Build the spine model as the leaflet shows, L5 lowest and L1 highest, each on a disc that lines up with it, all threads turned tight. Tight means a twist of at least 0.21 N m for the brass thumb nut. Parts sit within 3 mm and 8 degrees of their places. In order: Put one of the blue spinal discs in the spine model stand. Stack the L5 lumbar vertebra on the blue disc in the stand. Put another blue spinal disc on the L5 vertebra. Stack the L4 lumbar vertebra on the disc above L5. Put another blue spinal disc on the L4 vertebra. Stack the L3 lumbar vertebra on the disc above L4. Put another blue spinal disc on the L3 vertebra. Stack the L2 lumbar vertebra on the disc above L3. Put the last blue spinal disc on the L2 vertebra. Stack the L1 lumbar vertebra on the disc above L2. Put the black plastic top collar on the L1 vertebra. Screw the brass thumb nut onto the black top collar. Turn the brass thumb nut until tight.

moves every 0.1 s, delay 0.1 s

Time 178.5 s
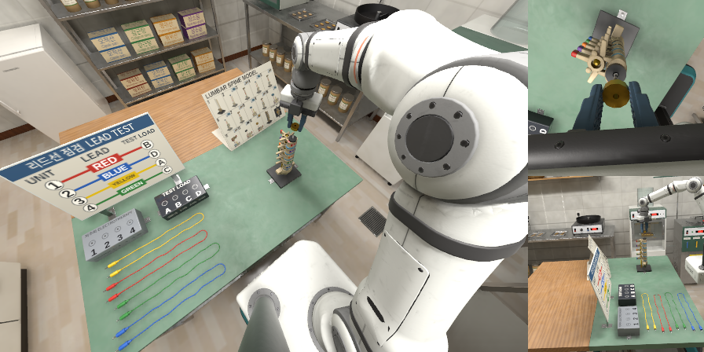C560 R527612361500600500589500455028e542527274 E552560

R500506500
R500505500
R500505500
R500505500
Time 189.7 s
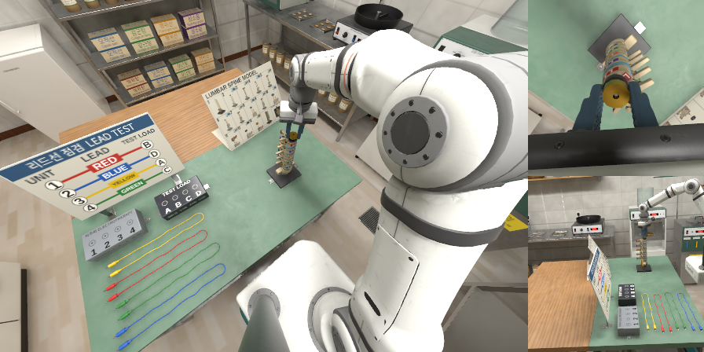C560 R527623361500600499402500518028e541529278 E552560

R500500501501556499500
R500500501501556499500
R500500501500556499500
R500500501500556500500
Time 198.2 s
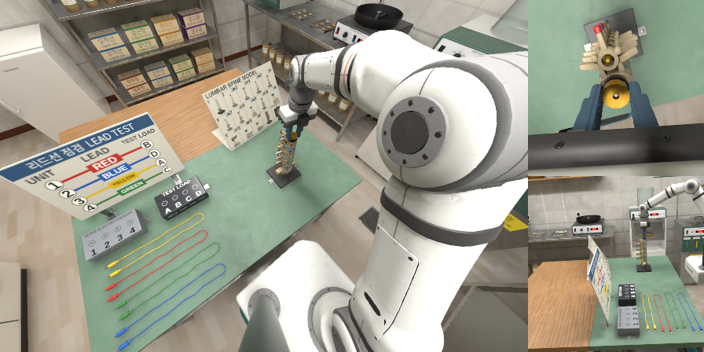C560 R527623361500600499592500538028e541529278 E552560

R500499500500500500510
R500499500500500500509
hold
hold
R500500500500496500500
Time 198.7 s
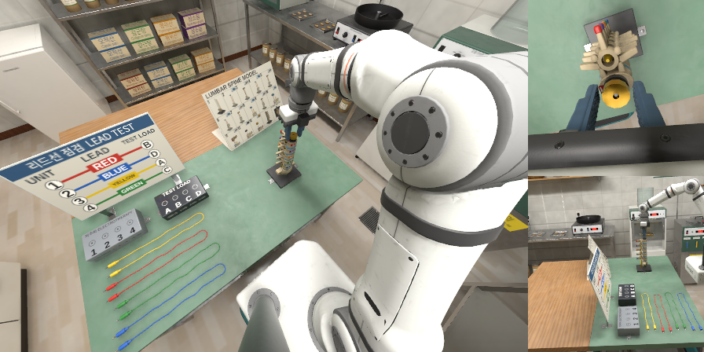C560 R527623361500600499592500538037e541529278 E552560

R500500500500477500500
R500500500500457500500
R500500500500448500500
R500500500500446500500
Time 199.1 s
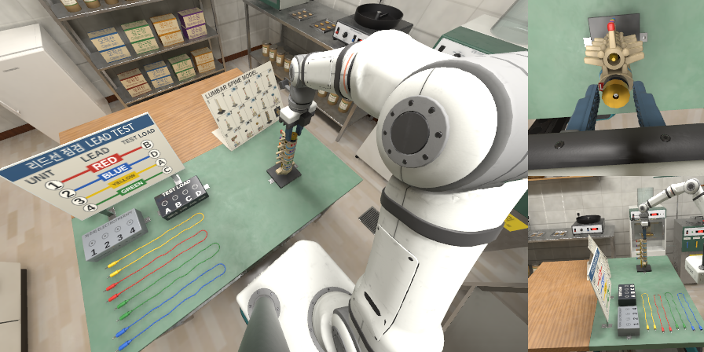C560 R527623361500600499575500566037e541529278 E552560

R500500500500445500500
R500500500500445500500
R500500499500446500500
R500500499499446500500
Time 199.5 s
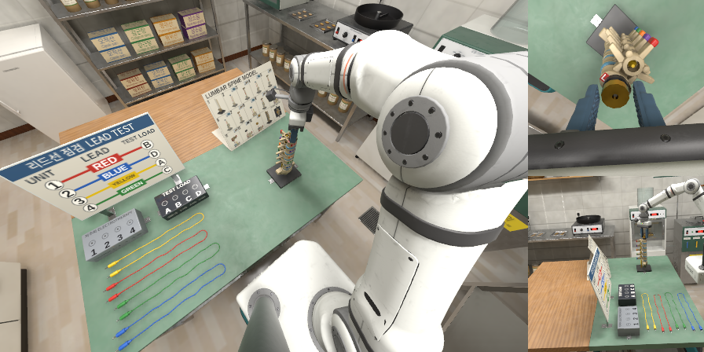C560 R527623362500600500505500600037e541529277 E552560

R500500500499445500500
R500500501500445500500
R500499500500446500500
R500499499500446500500
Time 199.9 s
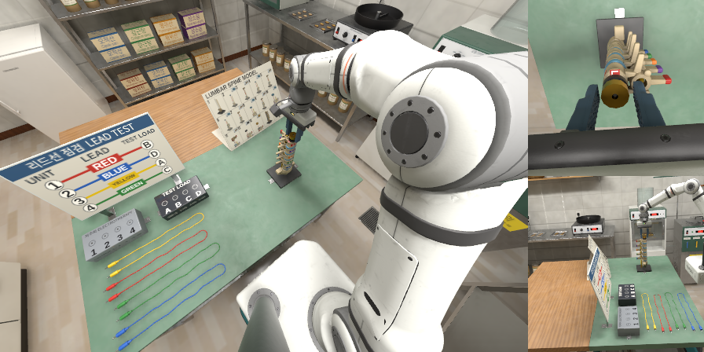C560 R527623361500600500425500566037e541529277 E552560

R500500500500445500500
R500500500499445500500
R500500500499445500500
R500500500500446500500
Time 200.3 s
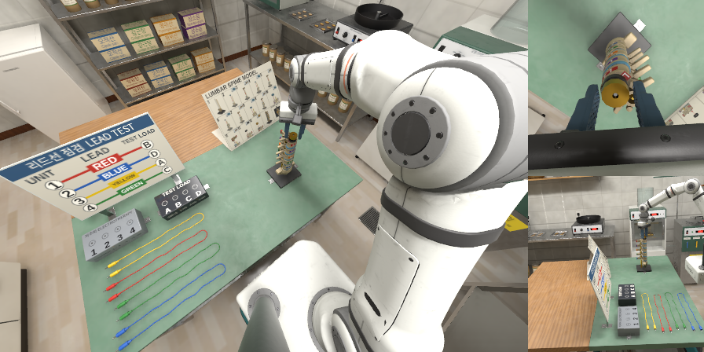C560 R527623361500600499400500501037e541529277 E552560

R500500500500446500500
R500499500500445500500
R500500500500445500500
R500500500500446500500
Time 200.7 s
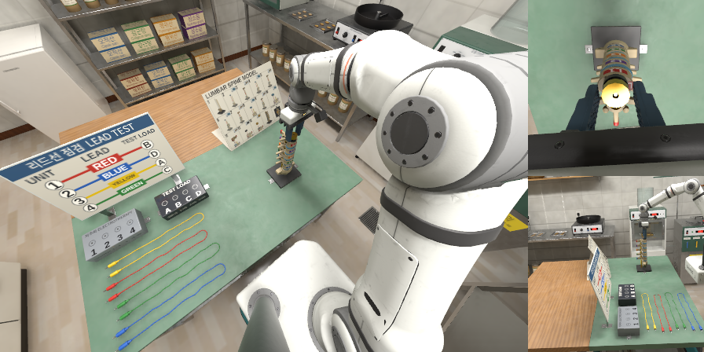C560 R527623361500600499430500429037e541529278 E552560

R500500500500446500500
R500500500500445500500
R500500500500445500500
R500499500500446500500
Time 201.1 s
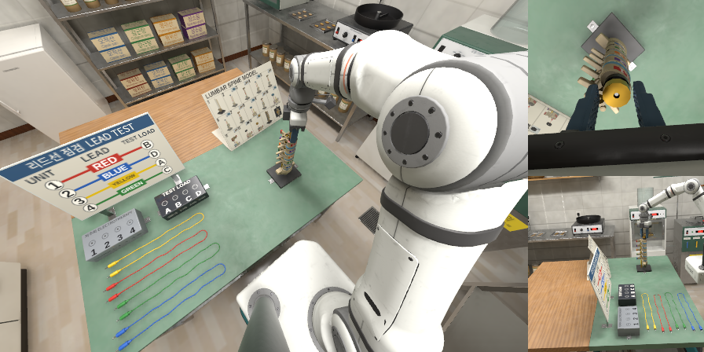C560 R527623361500600500513500401037e541529277 E552560

R500499500500446500500
R500500500500449500500
R500500499500467500500
hold
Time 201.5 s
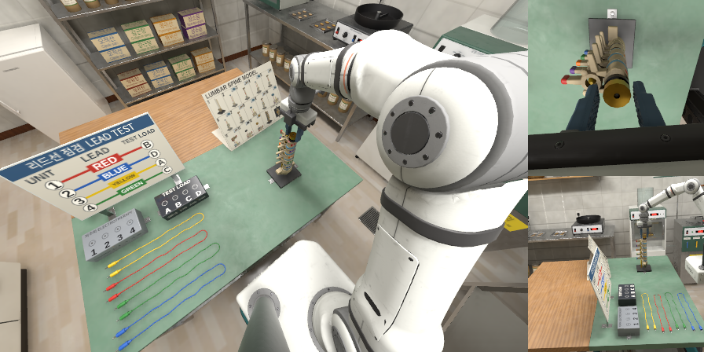C560 R527623361500600500573500431037e541529277 E552560

hold
R500500500500500500463
hold
hold
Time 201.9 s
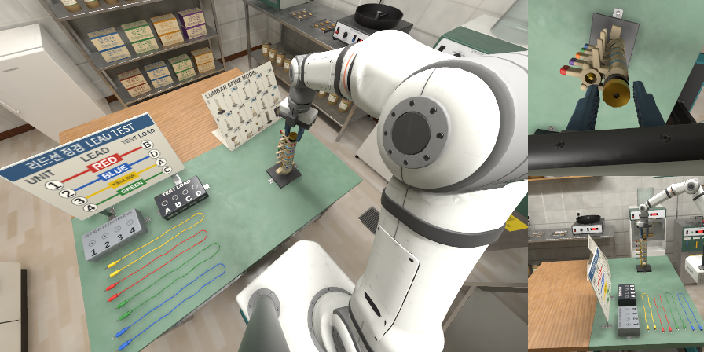C560 R527623361500600500580500440035e541529277 E552560

hold
R500500501500504500500
R500500501500523500500
R500500501500543500500
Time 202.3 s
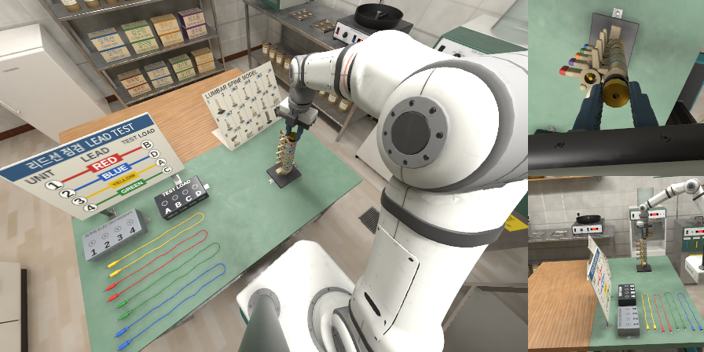C560 R527623361500600499579500438028e541529278 E552560

R500500501500553500500
R500500500500555500500
R500500500500555500500
R500500500500555500500
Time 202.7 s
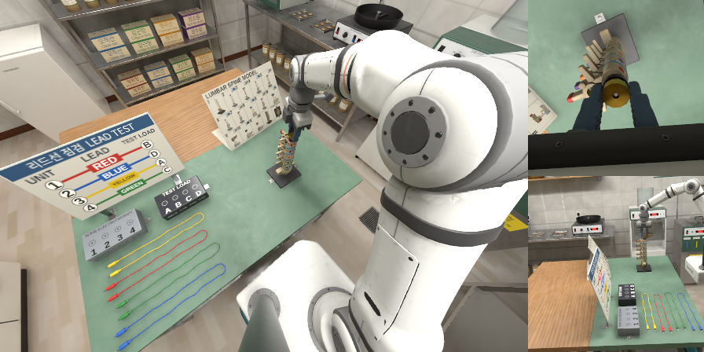C560 R527623361500600499520499402028e541529278 E552560

R500500500500555499500
R500500500500554499500
R500500500501554500500
R500500500501555500500
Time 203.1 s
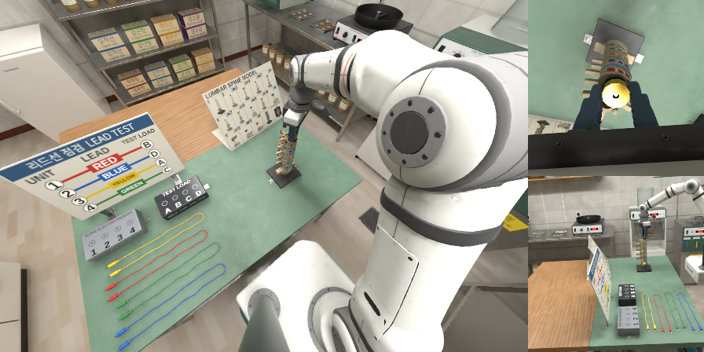C560 R527623361500600499435499424028e541529278 E552560

R500500500501555499500
R500500500500555499500
R500500500500554500500
R500500500501554499500
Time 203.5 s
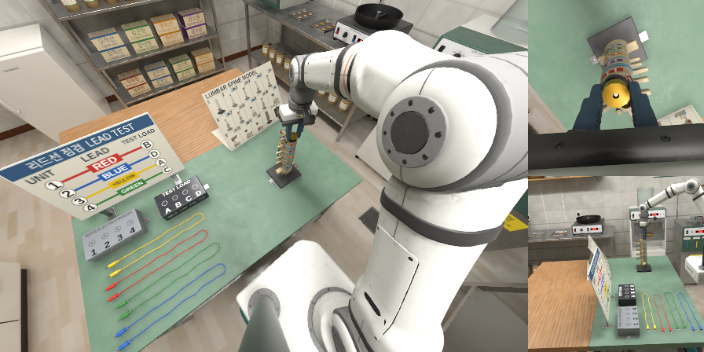C560 R527623361500600499401500484028e541529278 E552560

R500500500500555499500
R500500500500555500500
R500500500500555500500
R499500500500555500500
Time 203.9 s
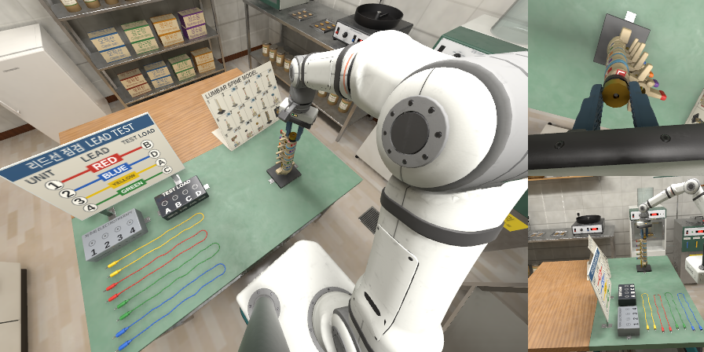C560 R527623361500600499426500568028e541529278 E552560

R499500500500554500500
R499500500500554499500
R499500500500555499500
R499500500501555500500
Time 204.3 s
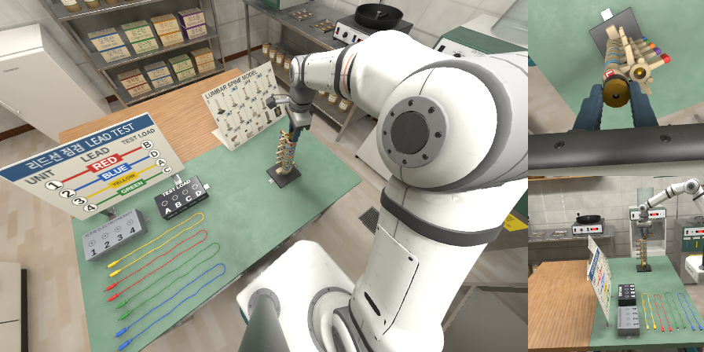C560 R527623361500600499488501599028e541529278 E552560

R499500500501555500500
R499500500501555500500
R499500500501554500500
R499500501501551499500
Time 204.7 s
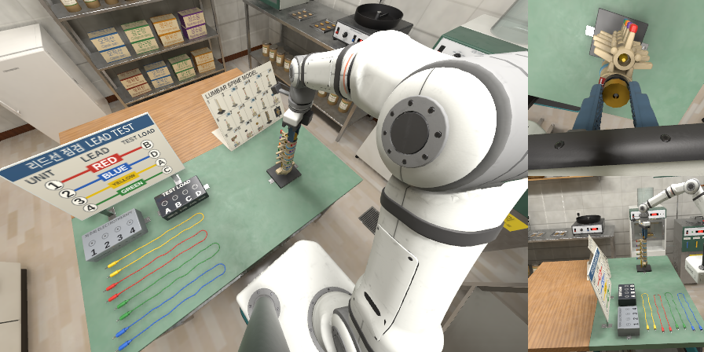C560 R527623361500600499571501571028e541529278 E552560

R500500501501532499500
R500500501501512500500
hold
hold
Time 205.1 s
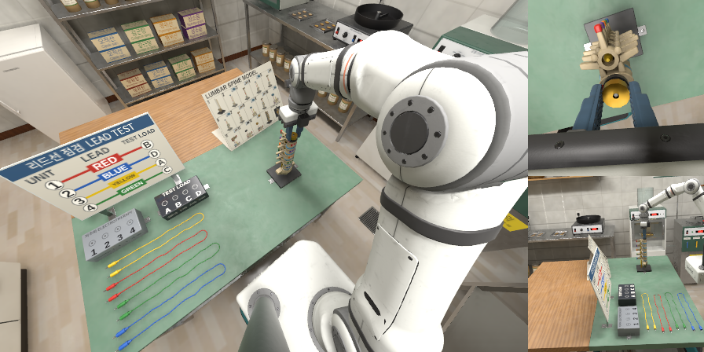C560 R527623361500600499592500539028e541529278 E552560

R500500501501500500510
R500500501501500500509
hold
hold
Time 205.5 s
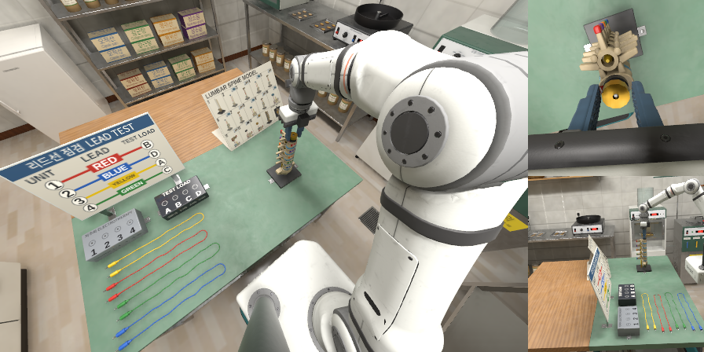C560 R527623361500600499592500538037e541529278 E552560

R500499499500496499500
R500499499500477499500
R499500500500457500500
R500500500499448500500
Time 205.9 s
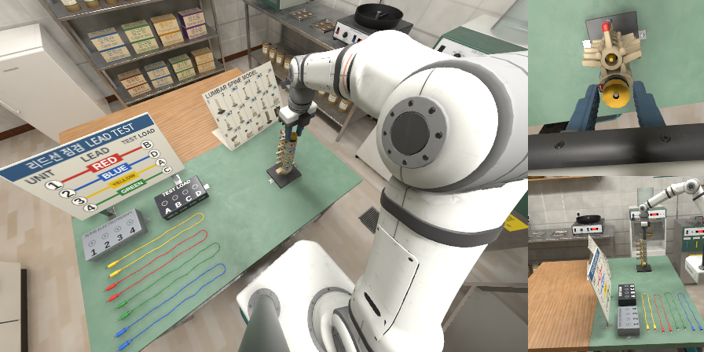C560 R527623361501600500581500558037e541529277 E552560

R500500500499446500500
R500500500500445500500
R500500500500445501500
R500500500499446500500
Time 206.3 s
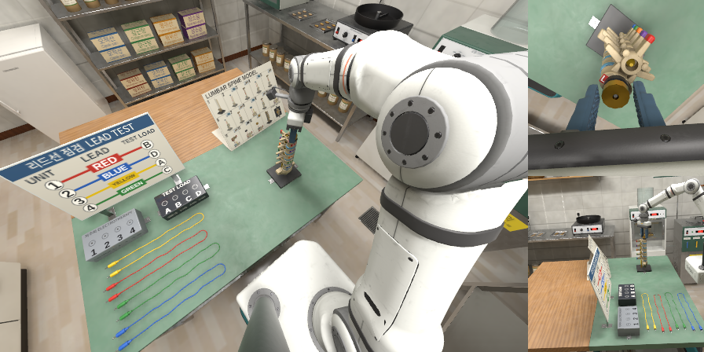C560 R527623361501600500515500599037e541529277 E552560

R500500500499446500500
R500500500500445500500
R501499500500445500500
R500499500500446500500
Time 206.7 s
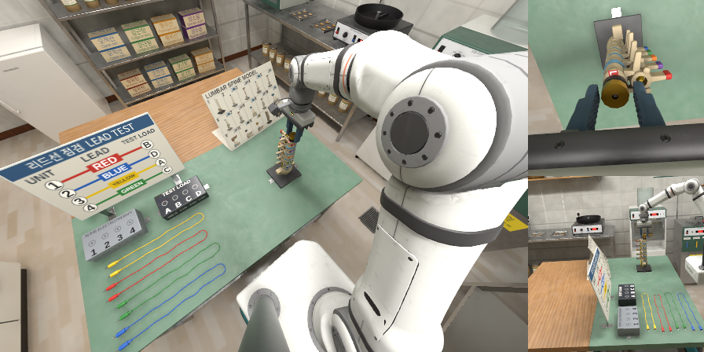C560 R527623362500600500431500573037e541529278 E552560

R500500500499446500500
R500500499499445500500
R500500500500445500500
R500500500500446500500
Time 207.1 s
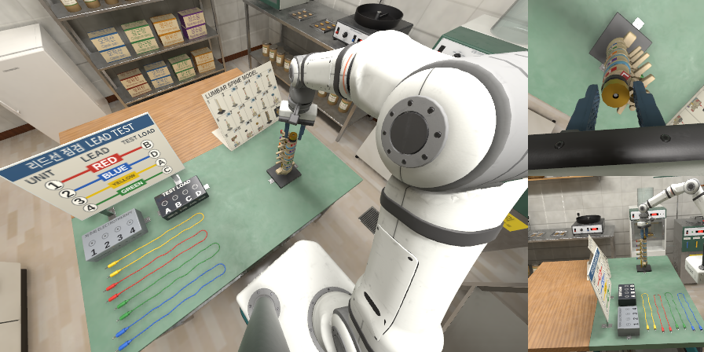C560 R527623361500600499401500511037e541529278 E552560

R500500500500446500500
R500500500499445500500
R500500500499445500500
R500500500500445500500
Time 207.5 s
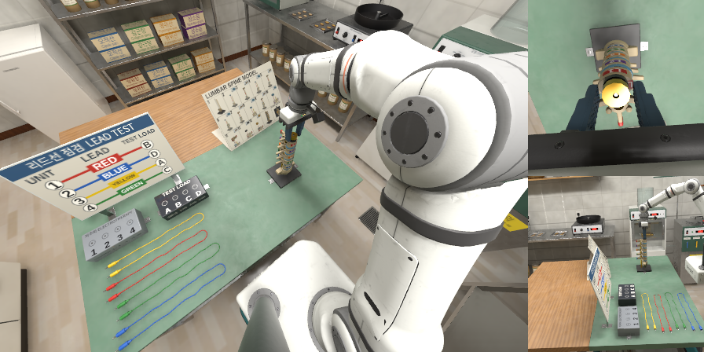C560 R527623361500600499430500429037e541529278 E552560

R500499500500446500500
R500499499500446500500
R500500500500445500500
R500500500500445500500
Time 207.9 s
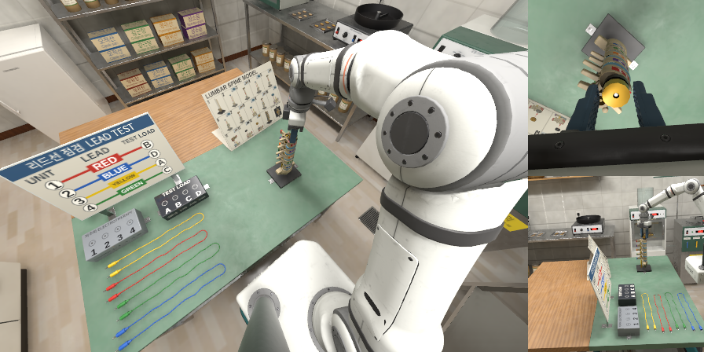C560 R527623361500600499493499400037e541529277 E552560

R500500500500446500500
R500500500500446500500
R500500500500449500500
R500500500500467500500
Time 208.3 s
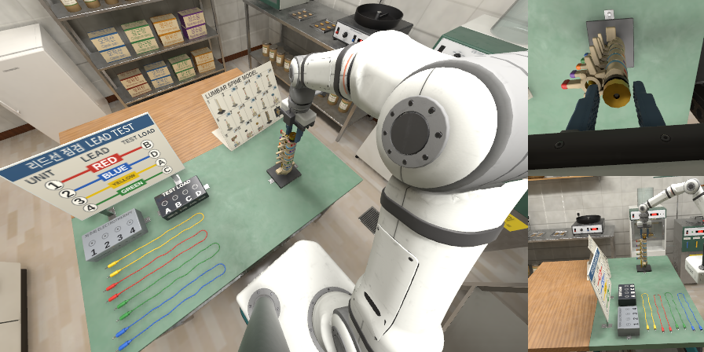C560 R527623361500600500566500425037e541529277 E552560

hold
hold
R500500500500500500463
hold
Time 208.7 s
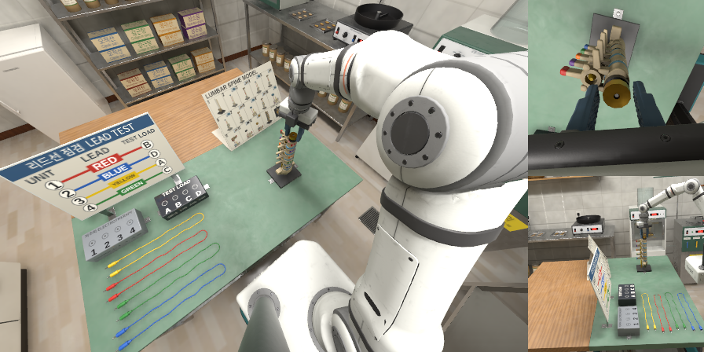C560 R527623361500600500580500440036e541529277 E552560

hold
hold
R500499500500504500500
R500499500500523500500
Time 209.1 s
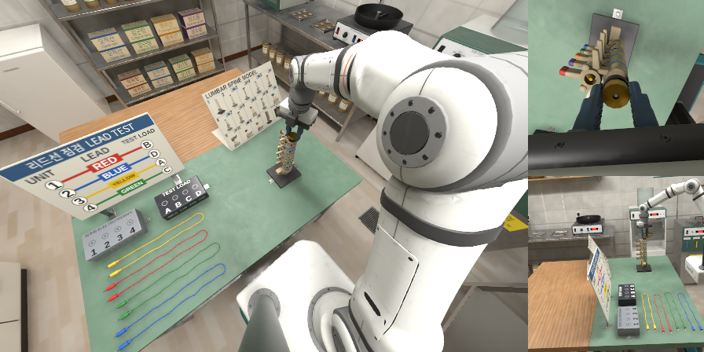C560 R527624361500600500579499438028e541529277 E552560

R500499500500544500500
R499499500500554500500
R499499500500555500500
R499499500500555500500
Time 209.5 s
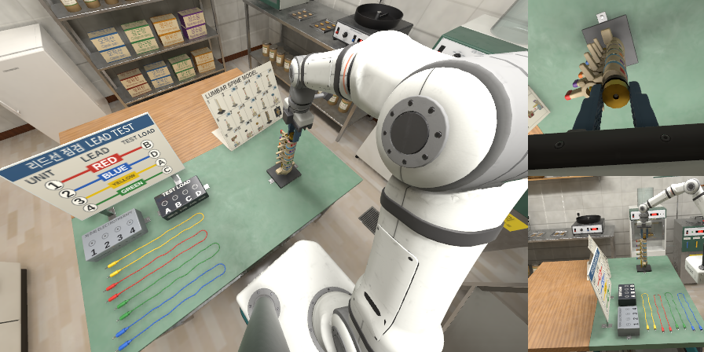C560 R527624361500600499529499404028e541529278 E552560

R499499500501555500500
R499499500501556500500
R499499500501556500500
R499499500501555500500
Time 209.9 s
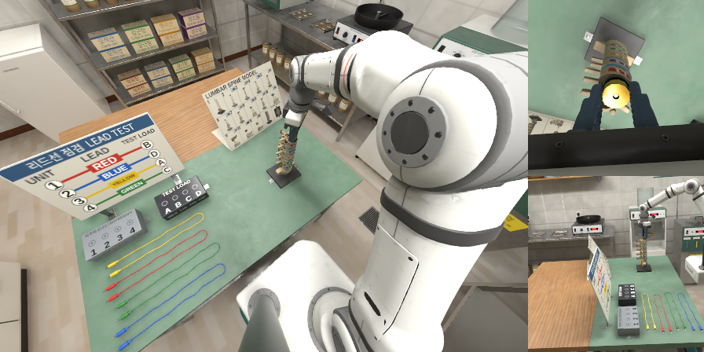C560 R527624361500600499450499414028e541529277 E552560

R499499500501555499500
R500499501501556499500
R500499501501556500500
R500499501501555500500
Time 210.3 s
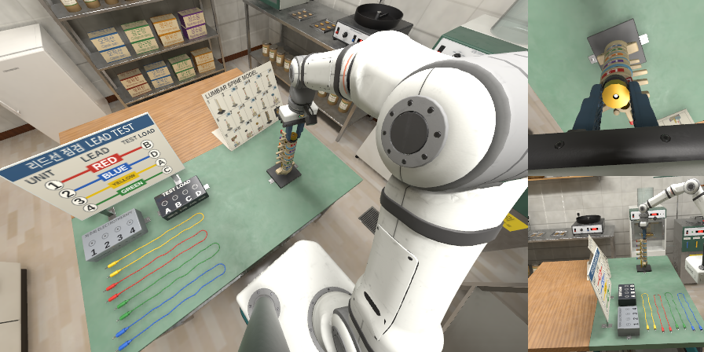C560 R527624361500600499403500477028e541529278 E552560

R500499501501555499500
R500499501501556499500
R500499501501556499500
R500499501501556499500
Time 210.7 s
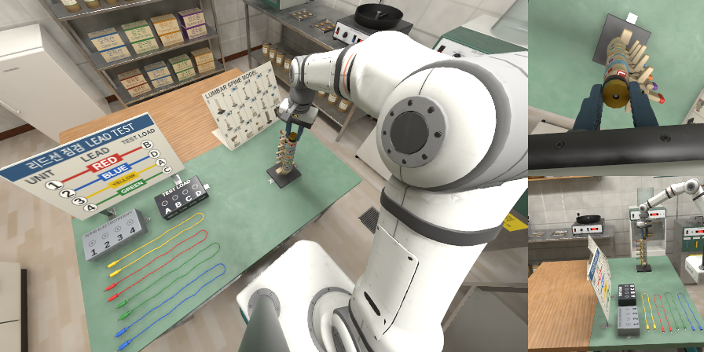C560 R527624361500600499417500556028e541529278 E552560

R500499501500556499500
R500499500500555500500
R500499500501555500500
R500499500501556499500
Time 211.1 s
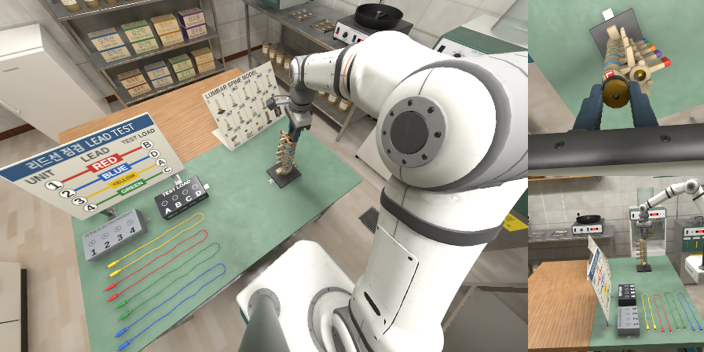C560 R527624361500600499483501599028e541529278 E552560

R500499500500555500500
R500499500501548500500
R500499500501539500500
R500499500500525500500
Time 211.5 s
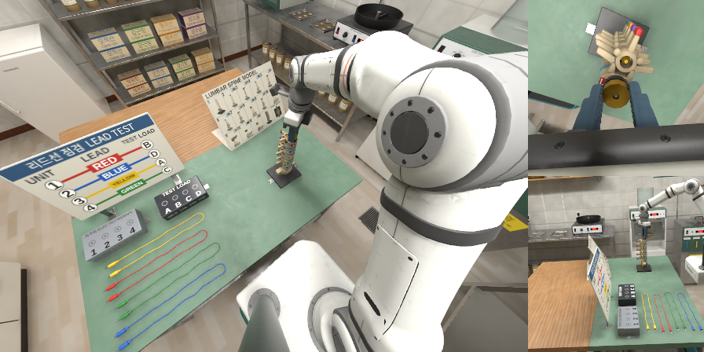C560 R527624361500600499554501584028e541529278 E552560

R500499500500513500500
R500499500500507500500
R500499500500506500500
R500499500500507500500
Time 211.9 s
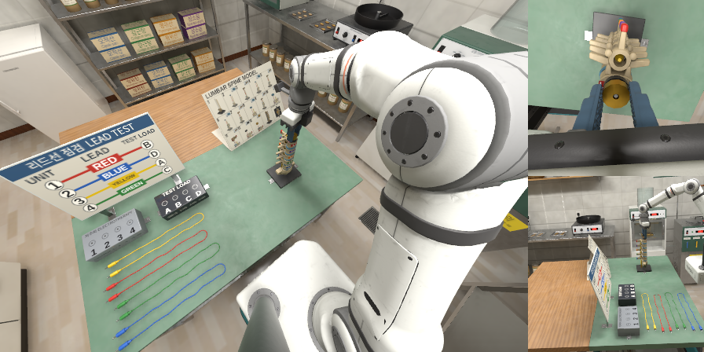C560 R527624361500600499569501573028e541529278 E552560

R500499500500506500500
R500499500500504500500
hold
hold
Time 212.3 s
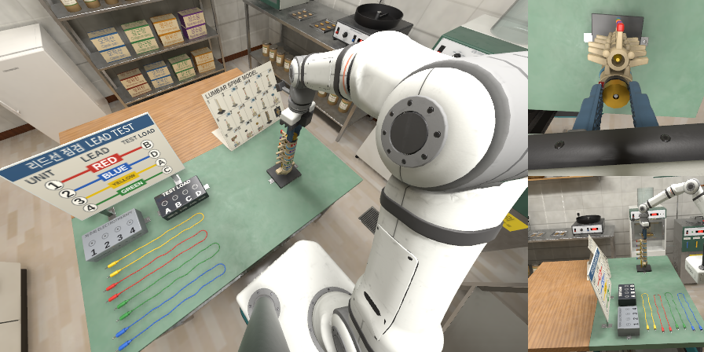C560 R527624361500600499572501569028e541529278 E552560

R500499500500501500516
hold
hold
R500500500
hold
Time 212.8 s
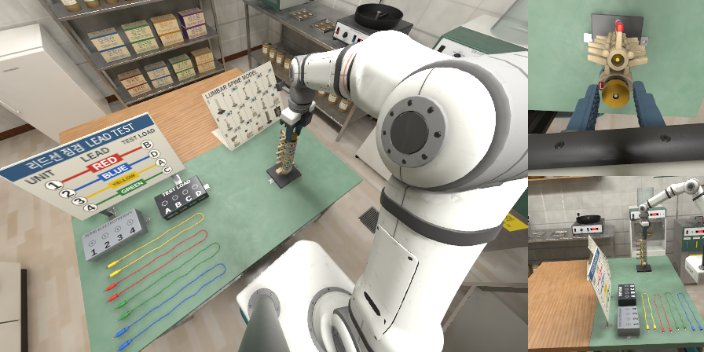C560 R527623361500600499573501569042e541529278 E552560

hold
R500498500500500500506
R500490500
R498481499501499500506
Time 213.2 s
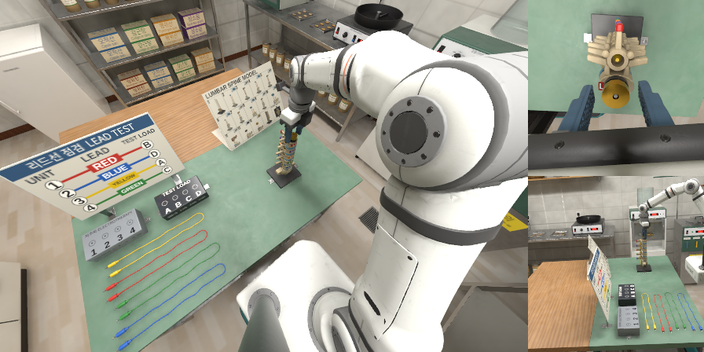C560 R527623361500600499573501568050e541529278 E552560

R493471498500496500500
R487466496500491500506
R477469495500485500500
R469477493500479500506
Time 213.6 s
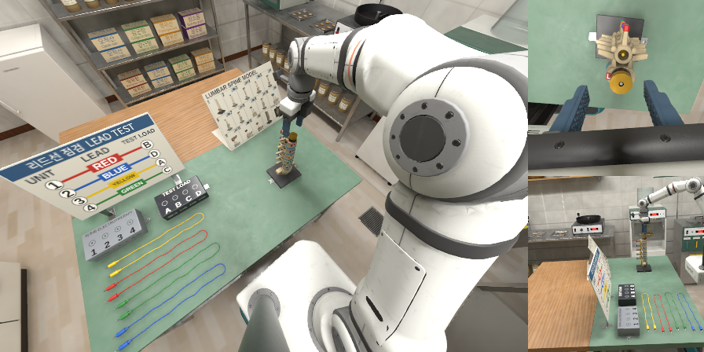C560 R524612361500600500568500573062e541527274 E552560

R465486492500477499500
R465493492500477500506
R468496493500478500500
R472498493499481500506
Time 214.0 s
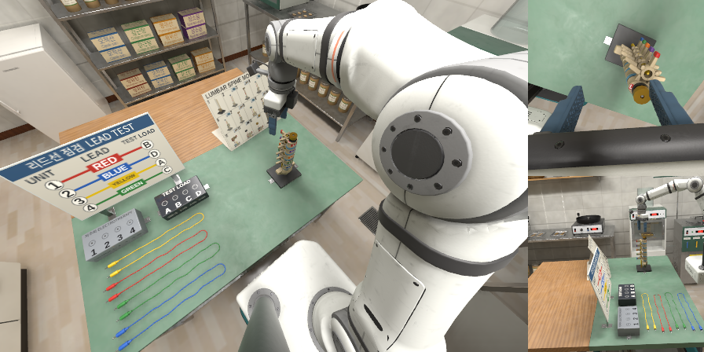C560 R508605357500600500538500592074e535526271 E552560

R478499495499486500500
R485500497500490500500
R493500498
hold
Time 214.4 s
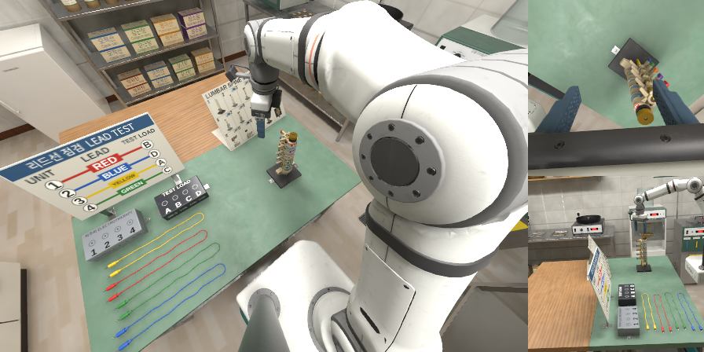C560 R500605355501600500519500598080e532527271 E552560

hold
hold
hold
hold
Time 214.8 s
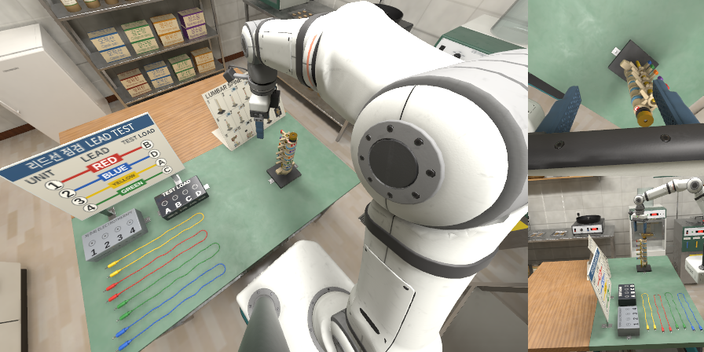C560 R500605355501600500519500598080e532527271 E552560

hold
hold
hold
hold
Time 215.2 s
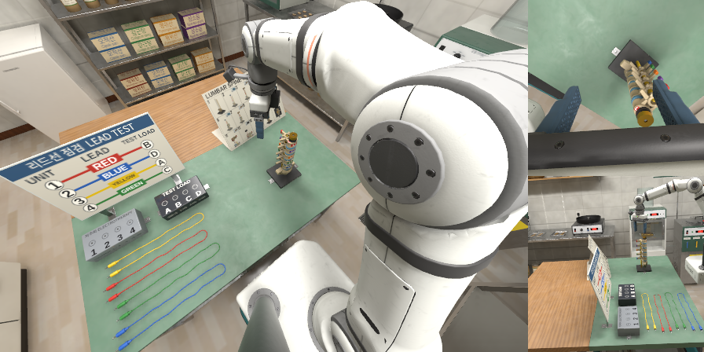C560 R500605355501600500520500598080e532527271 E552560

done
